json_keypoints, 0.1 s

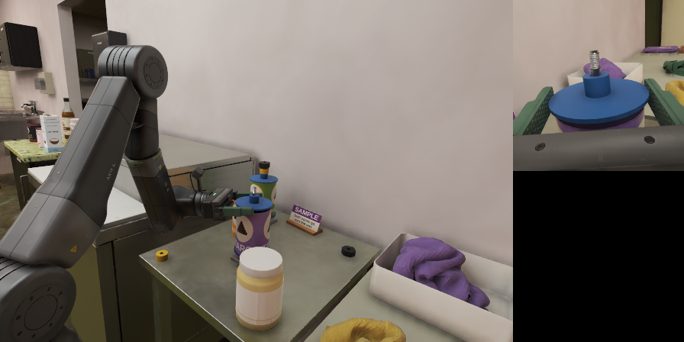R 527 -143 166, 24 -96 11, -97 -24 -1, 97. Base. Camera -89 -456 438, 86 43 -26, 46 -89 4
{"arm": {"points": [498.2, -27.1, 152.6, 583.9, -128.5, 166.8, 470.5, -157.0, 165.8]}, "base": [0.0, 0.0, 0.000]}

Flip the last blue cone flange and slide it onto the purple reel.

{"arm": {"points": [498.1, -27.7, 148.6, 581.9, -129.8, 159.4, 472.7, -157.3, 159.5]}, "base": [-0.1, 0.0, 0.000]}
